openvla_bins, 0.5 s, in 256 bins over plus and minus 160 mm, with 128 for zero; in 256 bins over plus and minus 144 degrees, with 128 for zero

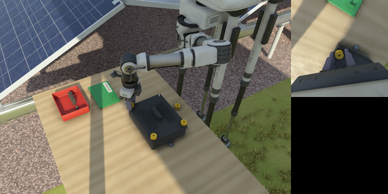R -63 32 1147, 0 71 70, 35 -66 67, 32. Base. Camera 914, 0 -71 -70

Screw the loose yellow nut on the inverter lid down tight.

127 127 128 128 135 135 30 128 128 128
